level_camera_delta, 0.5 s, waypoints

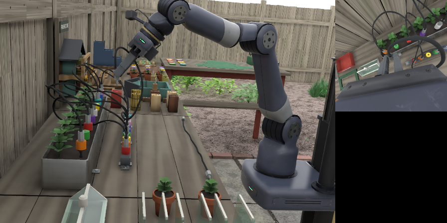R -120 170 1014, -61 79 -7, 6 13 99, 15. Base. Camera 472, 2 26 97, 100 -7 0

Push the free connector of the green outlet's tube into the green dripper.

R431572506513485515485 B500500500
